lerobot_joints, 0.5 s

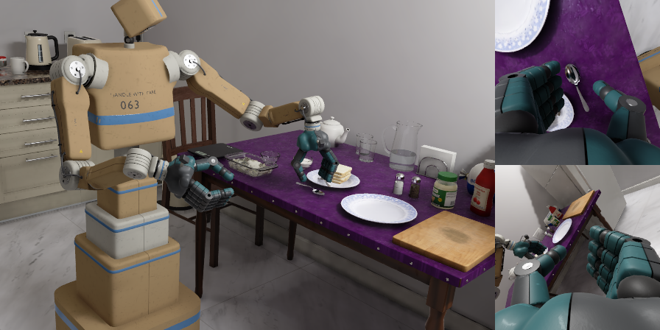R joints 24 11 97 -114 60 -92, 655 -47 177, 56 79 -25, 47 -56 -69, 44, tips 0 -36 180, 43 33 183, 14 33 183, -14 33 183, -43 33 183. L joints 29 47 86 -137 106 -116, 560 493 81, 12 6 -99, -50 -86 -12, 62, tips 0 46 180, 43 -42 184, 14 -42 184, -14 -42 184, -43 -42 184. Torso joints 445. Camera 1826 -1061 765, -69 65 -32, 67 74 6
{"right_j1.pos": 23.9, "right_j2.pos": 11.2, "right_j3.pos": 96.5, "right_j4.pos": -114.4, "right_j5.pos": 60.5, "right_j6.pos": -91.9, "right_grip.pos": 28, "right_thumb_x.pos": 0.0, "right_thumb_y.pos": -36.4, "right_thumb_z.pos": 180.5, "right_index_x.pos": 42.7, "right_index_y.pos": 33.0, "right_index_z.pos": 183.1, "right_middle_x.pos": 14.2, "right_middle_y.pos": 33.0, "right_middle_z.pos": 183.1, "right_ring_x.pos": -14.2, "right_ring_y.pos": 33.0, "right_ring_z.pos": 183.1, "right_little_x.pos": -42.7, "right_little_y.pos": 33.0, "right_little_z.pos": 183.1, "left_j1.pos": 29.2, "left_j2.pos": 46.6, "left_j3.pos": 85.7, "left_j4.pos": -137.5, "left_j5.pos": 105.6, "left_j6.pos": -116.3, "left_grip.pos": 40, "left_thumb_x.pos": 0.0, "left_thumb_y.pos": 45.6, "left_thumb_z.pos": 180.2, "left_index_x.pos": 42.7, "left_index_y.pos": -42.1, "left_index_z.pos": 183.5, "left_middle_x.pos": 14.2, "left_middle_y.pos": -42.1, "left_middle_z.pos": 183.5, "left_ring_x.pos": -14.2, "left_ring_y.pos": -42.1, "left_ring_z.pos": 183.5, "left_little_x.pos": -42.7, "left_little_y.pos": -42.1, "left_little_z.pos": 183.5, "t1.pos": 445.5}

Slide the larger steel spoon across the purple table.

{"right_j1.pos": 23.9, "right_j2.pos": 11.2, "right_j3.pos": 96.5, "right_j4.pos": -114.4, "right_j5.pos": 60.5, "right_j6.pos": -91.9, "right_grip.pos": 29, "right_thumb_x.pos": 0.0, "right_thumb_y.pos": -37.1, "right_thumb_z.pos": 181.0, "right_index_x.pos": 42.7, "right_index_y.pos": 33.4, "right_index_z.pos": 183.2, "right_middle_x.pos": 14.2, "right_middle_y.pos": 33.4, "right_middle_z.pos": 183.2, "right_ring_x.pos": -14.2, "right_ring_y.pos": 33.4, "right_ring_z.pos": 183.2, "right_little_x.pos": -42.7, "right_little_y.pos": 33.4, "right_little_z.pos": 183.2, "left_j1.pos": 30.5, "left_j2.pos": 44.9, "left_j3.pos": 83.3, "left_j4.pos": -138.4, "left_j5.pos": 107.1, "left_j6.pos": -117.1, "left_grip.pos": 40, "left_thumb_x.pos": 0.0, "left_thumb_y.pos": 45.0, "left_thumb_z.pos": 180.5, "left_index_x.pos": 42.7, "left_index_y.pos": -42.6, "left_index_z.pos": 183.4, "left_middle_x.pos": 14.2, "left_middle_y.pos": -42.7, "left_middle_z.pos": 183.3, "left_ring_x.pos": -14.2, "left_ring_y.pos": -42.7, "left_ring_z.pos": 183.3, "left_little_x.pos": -42.7, "left_little_y.pos": -42.6, "left_little_z.pos": 183.4, "t1.pos": 445.5}
